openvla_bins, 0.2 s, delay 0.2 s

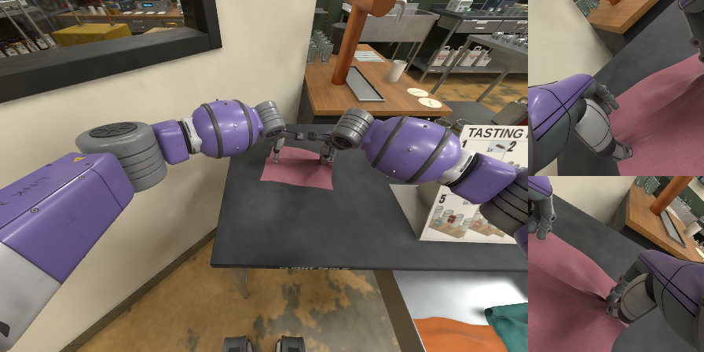R 207 -62 611, 0 64 77, 24 -75 62, 0, tips 15 34 124, 21 47 124, 4 45 124, -13 47 121. L 50 -86 641, 1 64 77, -23 75 -62, 62, tips 15 -8 124, 21 -85 126, 4 -85 125, -12 -85 121. Base. Head 0 50. Camera 1331, 0 -64 -77

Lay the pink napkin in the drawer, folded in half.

128 128 128 128 128 128 1 128 128 128 128 128 128 128 128 128 128 128 128 128 132 132 128 128 128 165 128 128 128 128 128 128 128 128 128 128 128 128 128 128 128 128 128
